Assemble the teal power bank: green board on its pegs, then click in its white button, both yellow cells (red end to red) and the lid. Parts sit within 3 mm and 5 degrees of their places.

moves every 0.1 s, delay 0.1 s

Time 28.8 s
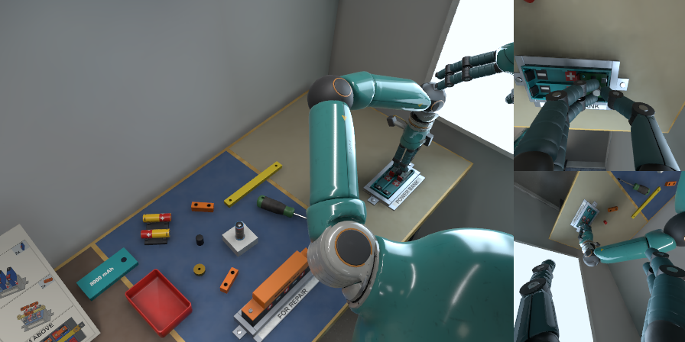C549 R604634418477588541404473504126t500425646i512574647m488574647e682617398 L603731461500600501569500572001t500509645i512492647m488490646e538650431

Lt500499500i500500501m500500501
Lt500501500i500498500m500498500
Lt500503500i500497500m500497500
Lt500504500i500495500m500496500
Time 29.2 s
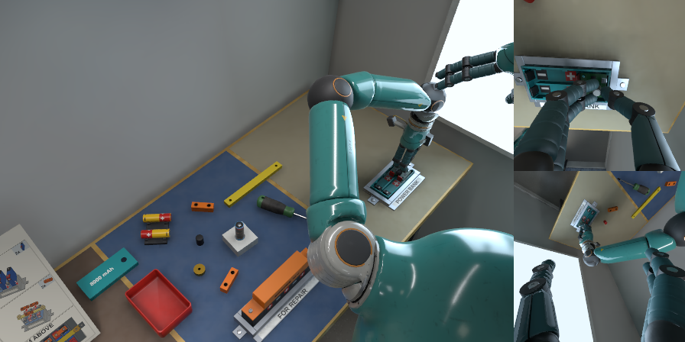C549 R604634418477588542404473504126t500425646i512574647m488574647e682617398 L603731461500600501569500572002t500510646i512491647m488490647e538650431

Lt500504500m500496500
Li500496500m500496500
Li500497500m500499500
L500497500
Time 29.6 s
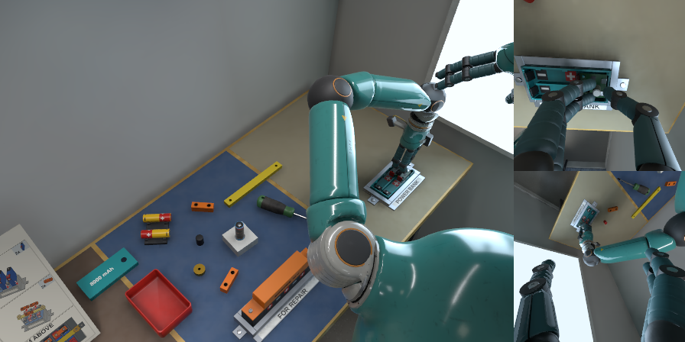C549 R604634418477588541404473504126t500425646i512574647m488574647e682617398 L602731461500600501569500572011t500514646i512487647m488486646e538650431

L500493500i500499500
L499491498m500501500
L497492495500501501500i500501500
L496495495
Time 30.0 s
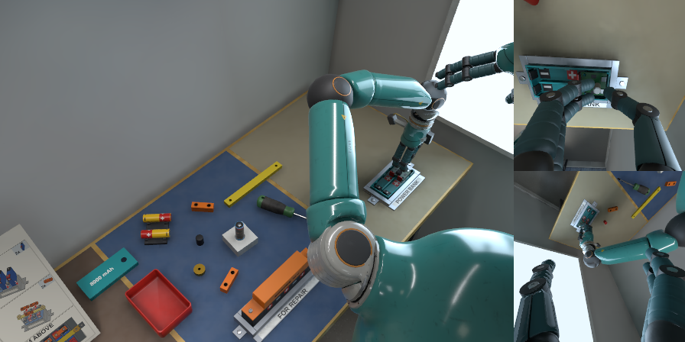C549 R604634418477588542404473504126t500425646i512574647m488574647e682617398 L602729460500600501569500572012t500515646i512485647m488486647e537649431

hold
hold
L500500500
hold
hold
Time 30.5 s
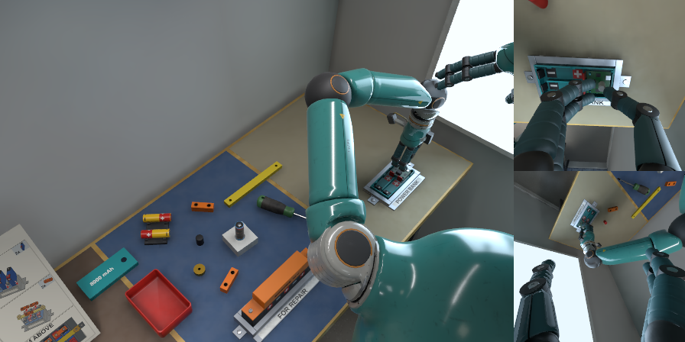C549 R604634418477588541404473504126t500425646i512574647m488574647e682617398 L601728459499600501570500571011t500515646i512486647m488486646e536648430

Lt500489498i500512496m500511497
hold
Lt500491498m500510497
Li500504498
Lt500498499
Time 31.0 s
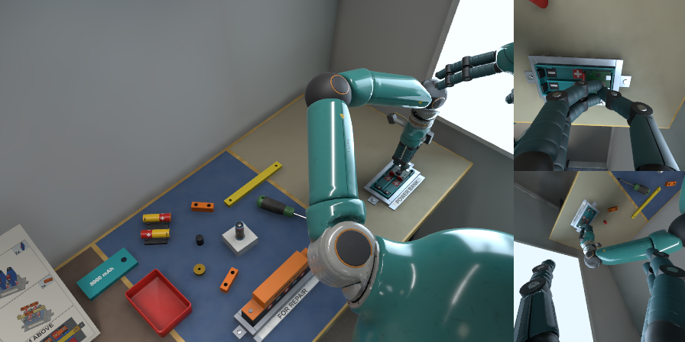C549 R604634418477588542404473504126t500425646i512574647m488574647e682617398 L601728459499600501570500571000t500506644i512496644m488496644e536648430

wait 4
L500504500
L500507500
L500509500
L499511499t500498499
L498514499t500498499
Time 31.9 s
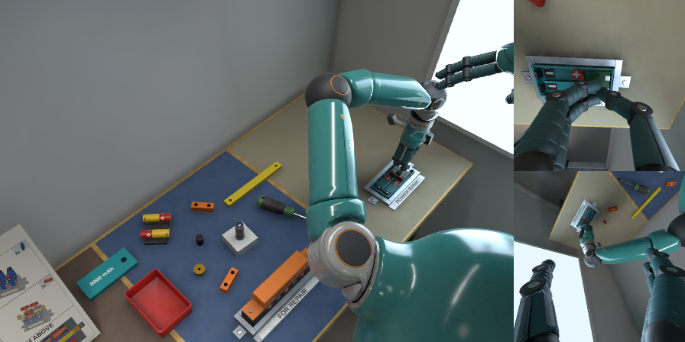C549 R604634418477588542404473504126t500425646i512574647m488574647e682617397 L602729459499600501570499571000t500504643i512495644m488496644e536648430

L498516499
L498515498t500500501
Lt500502504
L497508497t500502504
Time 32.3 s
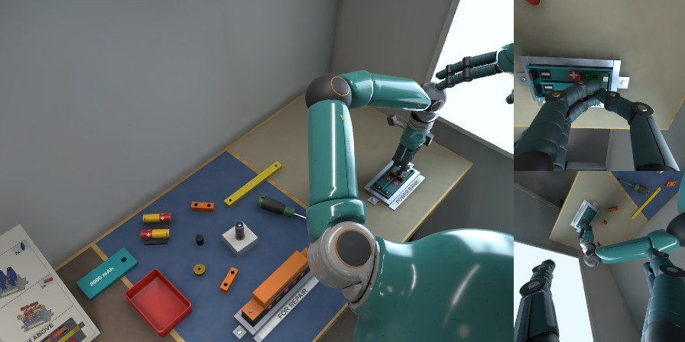C549 R604634418477588542404473504126t500425646i512574647m488574647e682617398 L602730460500600502570498571000t500502640i512495644m488495644e537649431

L496501496t500501504
L497495497t500502504
L498489498t500502503
L498484498t500501501
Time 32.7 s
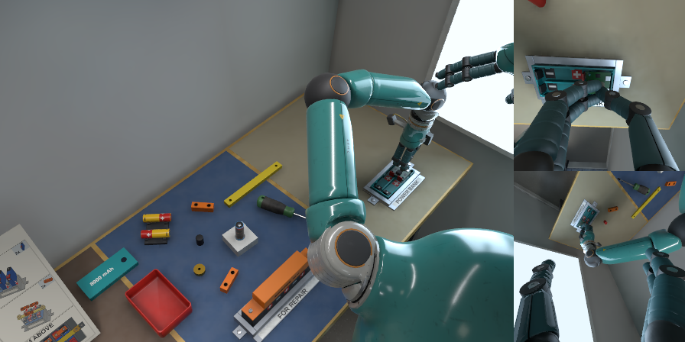C549 R604634418477588541404473504126t500425646i512574647m488574647e682617398 L601728459499600501570500571000t500503644i512495644m488495644e536648430

L497485497t500500499
L498492498t500499498
hold
L500500500
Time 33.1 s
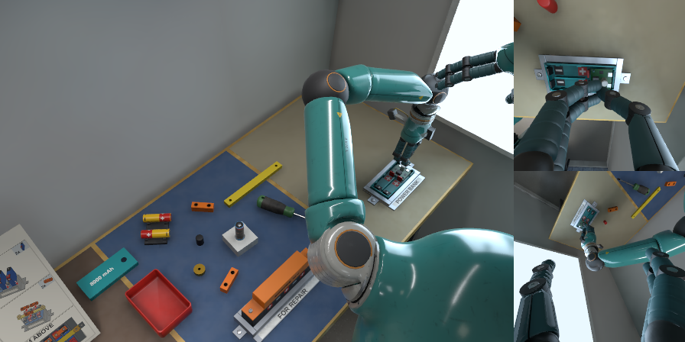C549 R604634418477588542404473504126t500425646i512574647m488574647e682617397 L600723458499600501570500571000t500504644i512495644m488496644e535645429

Lt500499499
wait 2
L494490498500499500500t500513502i500487503m500487503
L486480495500498500500t500521502i500480503m500481503
L467480489500495500500t500523502i500478503m500477503
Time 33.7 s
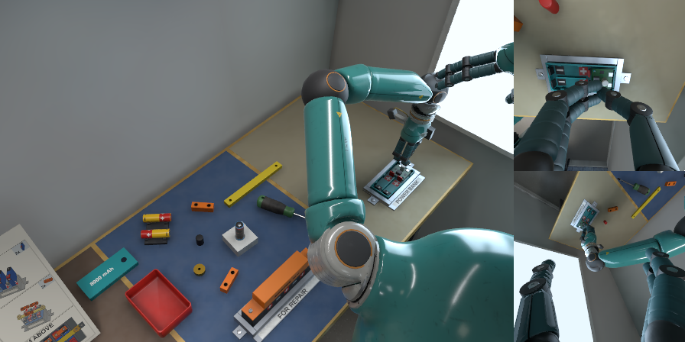C549 R604634418477588541404473504126t500425646i512574647m488574647e682617398 L599721458499600501570500572000t500506644i512494644m488495644e533644429

L449488483500493500500i500485501m500484501e451483483
L439493480500491500500
L437495479500491500500
L437497479499491500500
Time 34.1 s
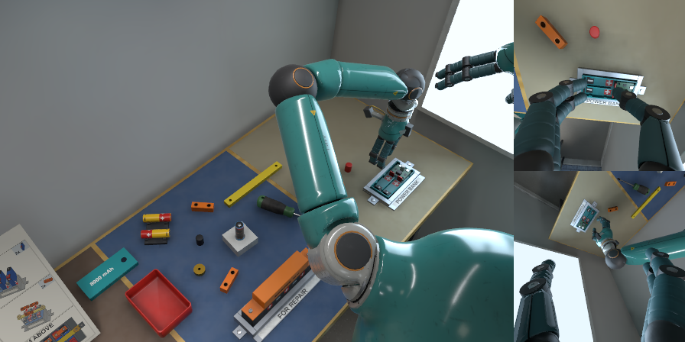C549 R604634418477588541404473504126t500425646i512574647m488574647e682617398 L580715452499600501562500578038t500528646i512474647m488473647e514638422

L437498479499491500500
L437498479499490501500e447504461
L437499479499490501500e449507456
L437499480500491501500e452513453
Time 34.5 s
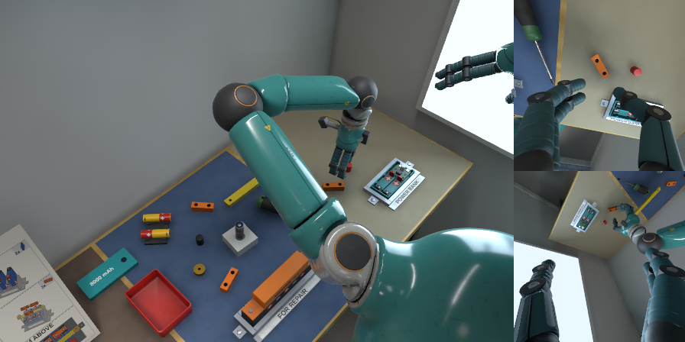C549 R604634418477588541404473504126t500425646i512574647m488574647e682617398 L553714443500600500551500586040t500529646i512472647m488472647e489639408

L437499480500491501500e455518449
L437500479500491501500e460522446
L437501479499491500500
L437502479499491500500
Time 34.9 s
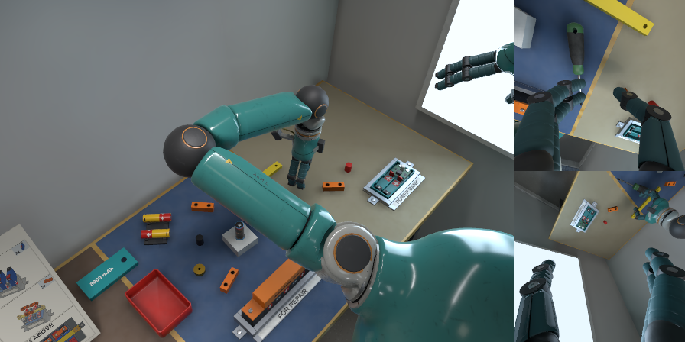C549 R604634418477588541404473504126t500425646i512574647m488574647e682617398 L529714435500600501540499592040t500529646i512472647m488472647e469646386

L436502480500490501500
L437502479500490501500e486530448
L437502479500491501500
L438503480500491500500
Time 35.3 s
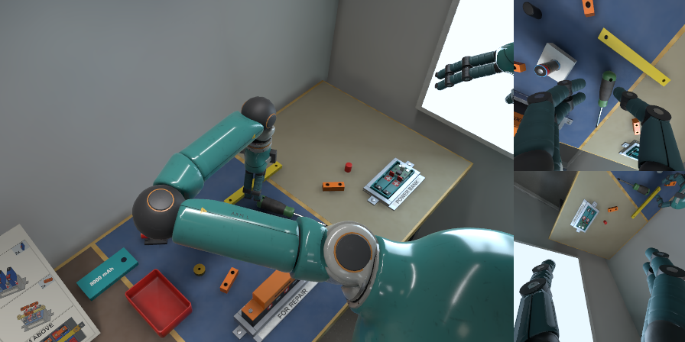C549 R604634418477588541404473504126t500425646i512574647m488574647e682617398 L497715425500600500525500597040t500529646i512472647m488472647e459659361

L437504480499490501500
L438505479499491501500
L437506479500491501500
L438508480500491500500e505495474
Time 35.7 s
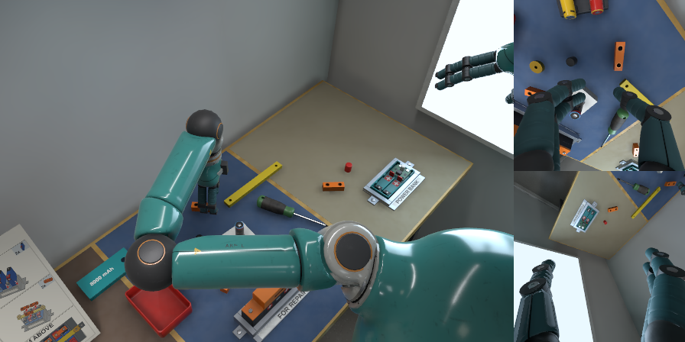C549 R604634418477588541404473504126t500425646i512574647m488574647e682617397 L470717416500600500511500599040t500529646i512472647m488472647e458667343

L439510480500491501500e504494484
L445513482500492501500e503498488
L455516486500493501500e501502495
L472517492500496501500e500503499
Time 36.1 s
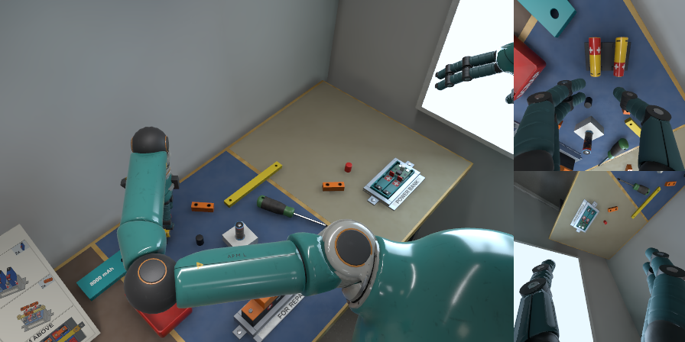C549 R604634418477588542404473504126t500425646i512574647m488574647e682617398 L444721408501600500498500600040t500529646i512472647m488472647e460666335

L488516496500498501500
L497510499
L499504500
L500501500500500500500
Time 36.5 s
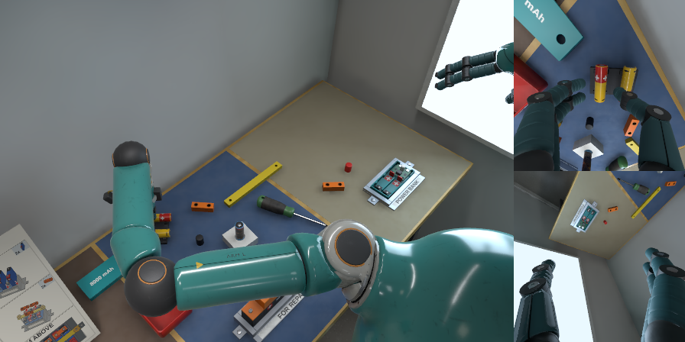C549 R604634418477588542404473504126t500425646i512574647m488574647e682617398 L436727406500600500494500600040t500529646i512472647m488472647e460666335

hold
hold
L502507501t500494500i500505500m500506500
L503514503500501500500
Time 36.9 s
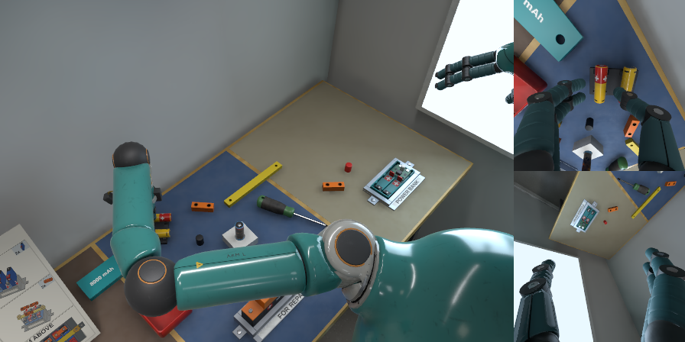C549 R604634418477588542404473504126t500425646i512574647m488574647e682617398 L436728406500600500494500600040t500529646i512472647m488472647e460666335

L502515503i500505500
L501513501t500496499m500503499
L501510500t500499500m500501500e500496501
L500507500e500494502
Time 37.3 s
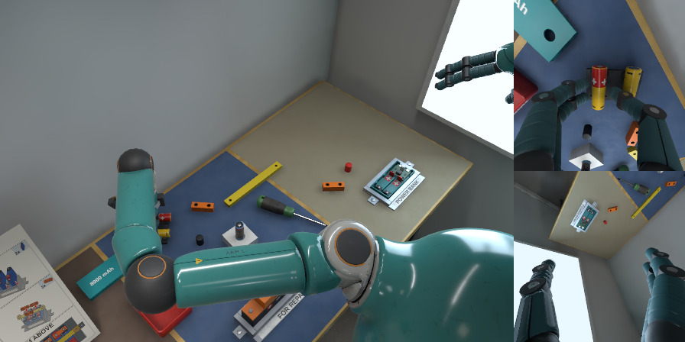C549 R604634418477588541404473504126t500425646i512574647m488574647e682617398 L437734406500600500495500600028t500523646i512478647m488478647e459666336

L500504500e500496501
hold
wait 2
Lt500494500i500505500m500506500
hold
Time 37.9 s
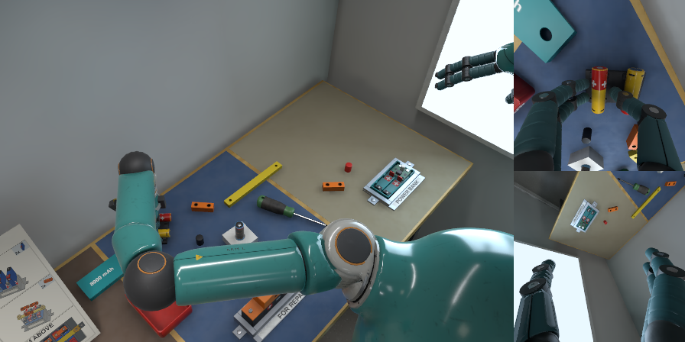C549 R604634418477588541404473504126t500425646i512574647m488574647e682617398 L437735406500600500495500600028t500523646i512478647m488478647e459665336

Lt500494500i500505500m500506500
Lt500494500i500505500m500506500
Lt500498499i500501500m500502499
Lt500495498i500503499m500504498
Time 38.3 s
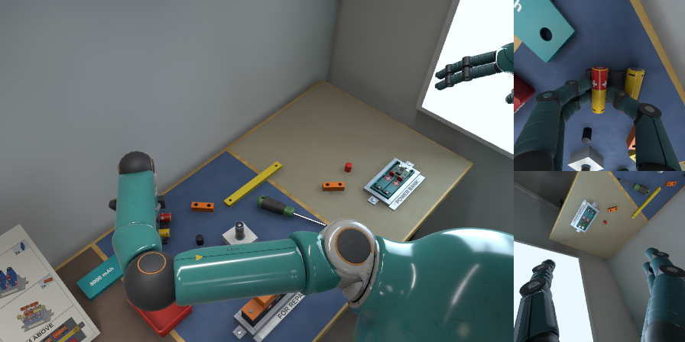C549 R604634418477588541404473504126t500425646i512574647m488574647e682617397 L437735406500600500495500600018t500518646i512482647m488482647e459665336

Lt500492496i500505498m500506497
Lt500490496i500507497m500508497
hold
hold
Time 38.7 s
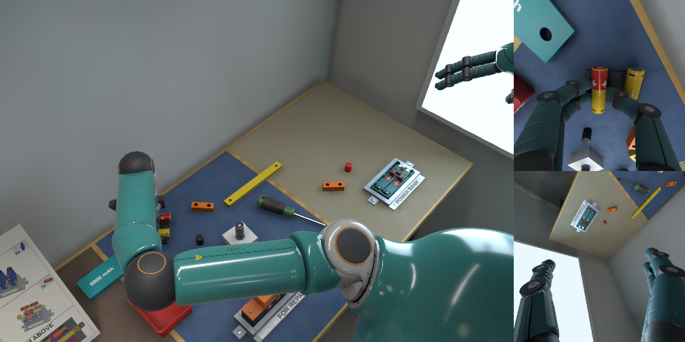C549 R604634418477588541404473504126t500425646i512574647m488574647e682617397 L437735406500600500495500600016t500516645i512483647m488483647e459665336

L502486500
L506471502500503500500
L521463506500510501500
L536462511500516501500e500498502
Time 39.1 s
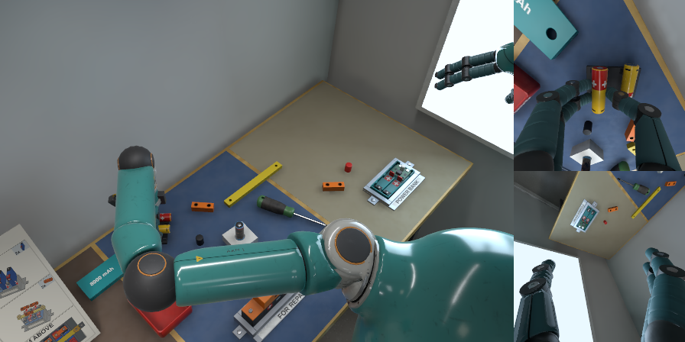C549 R604634418477588541404473504126t500425646i512574647m488574647e682617397 L438730407500600500496500600016t500516645i512483646m488483647e460664335

L548467515500522501500e499499506
L555473517500525501500e498497511
L559480517500527502500e497497518
L560484518500528501500e496496524
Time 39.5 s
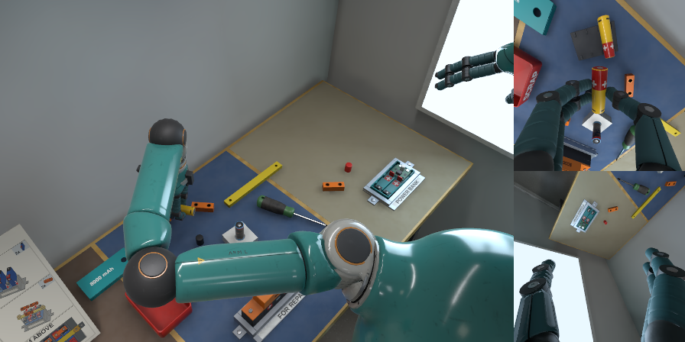C549 R604634418477588541404473504126t500425646i512574647m488574647e682617398 L458715412498600501526500596016t500516645i512483646m488483647e459662337

L561488518500528501500e497492530
L561490518501528501500e498490533
L561493518501528501500e500490539
L562494519501528500500
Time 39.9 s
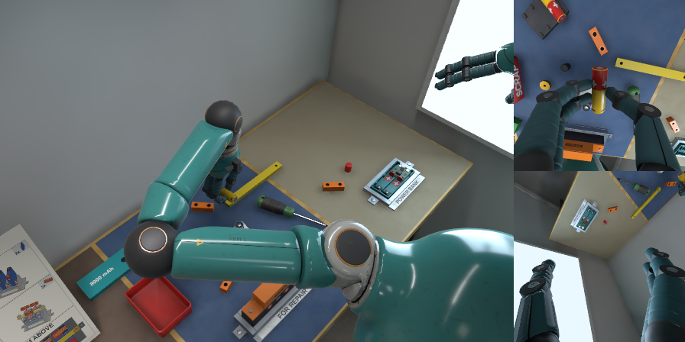C549 R604634418477588542404473504126t500425646i512574647m488574647e682617398 L481710419495600502559501580016t500516645i512483646m488483647e458659349

L562496519501529500500
L561497519501529500500
L561499518502528500500
L562500518502528500500
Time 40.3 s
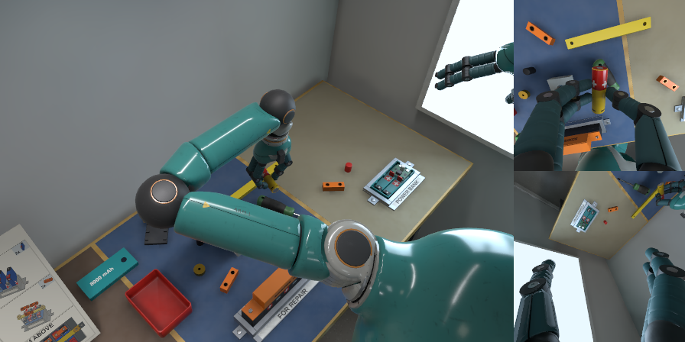C549 R604634418477588542404473504126t500425646i512574647m488574647e682617398 L511707428496600507590501543016t500516645i512483646m488483647e461653370

L562501518502528500500e527483553
L562503519502528499500e532484551
L561504519502528499500e536487549
L561506519501529499500e538492547
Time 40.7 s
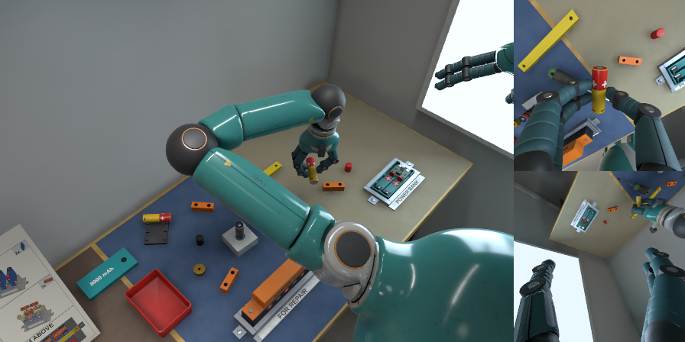C549 R604634418477588541404473504126t500425646i512574647m488574647e682617398 L535708434498599510600501508016t500516645i512483646m488483647e473646394

L561508519502529499500e540497544
L560512518502528498500e544502541
L559515518502527498500e544505537
L557519517502526498500e545511534
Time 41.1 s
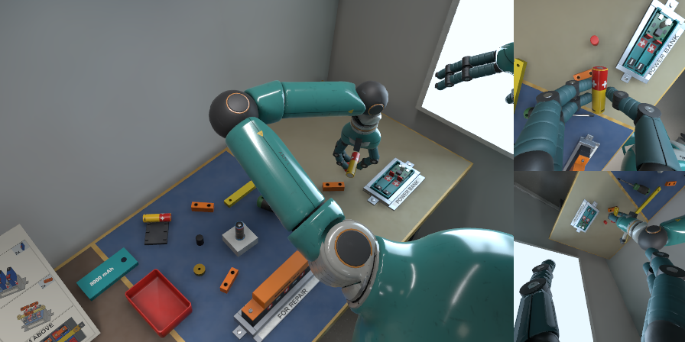C549 R604634418477588542404473504126t500425646i512574647m488574647e682617398 L561711442503599512594501465016t500516645i512483646m488483647e492644413

L548524515502522498500e538514527
L535528511501517499500
L519525507501510499500
L507520503
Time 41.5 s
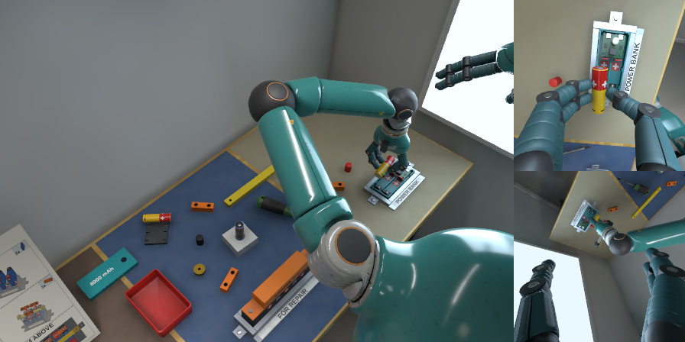C549 R604634418477588542404473504126t500425646i512574647m488574647e682617397 L586721449509599512574501433016t500516645i512483646m488483647e509649425

L501511501
L500504500
hold
hold
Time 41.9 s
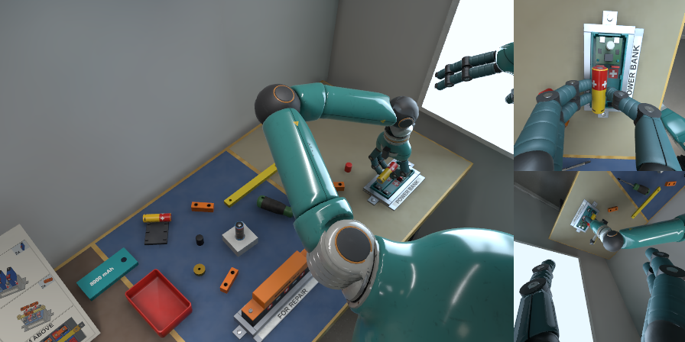C549 R604634418477588542404473504126t500425646i512574647m488574647e682617397 L588727450510599512572501430016t500516645i512483646m488483647e511653427

hold
L499503499
L499506499501501500500
L499506500
L500505500
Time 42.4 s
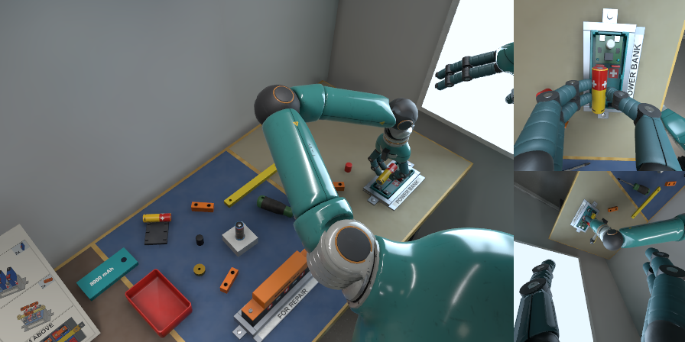C549 R604634418477588541404473504126t500425646i512574647m488574647e682617397 L588728450511599512571501430016t500516645i512483646m488483647e510653427

L500505500
L500504499
L499503499
L498502499499500501500
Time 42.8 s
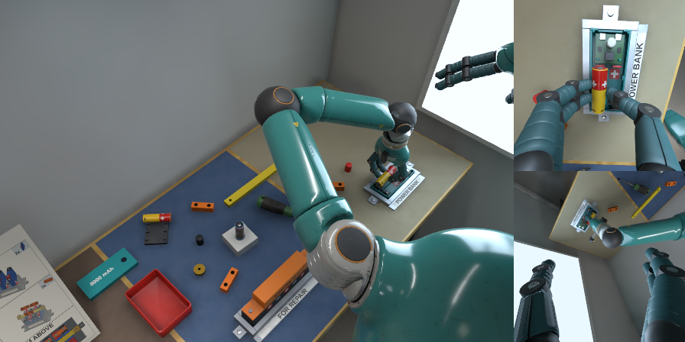C549 R604634418477588541404473504126t500425646i512574647m488574647e682617397 L588730450511599513571501430016t500516645i512483646m488483647e511654427

L499502500496500503500
L501502500494500505500
L502502501493500507500
L502502502493500507500
